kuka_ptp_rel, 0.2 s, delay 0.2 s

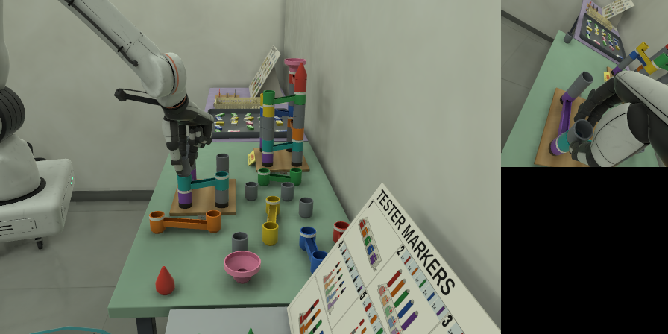R joints 12 4 132 40 55 -127, 474 53 141, 0 2 -100, 48 88 2, 29, tips 21 38 176, 34 88 178, 8 88 177, -15 60 80, -31 59 72. Torso joints 528. Base. Camera 359 -988 556, 26 89 -38, 96 -28 0

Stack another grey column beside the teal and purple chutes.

GRIP(13.8)
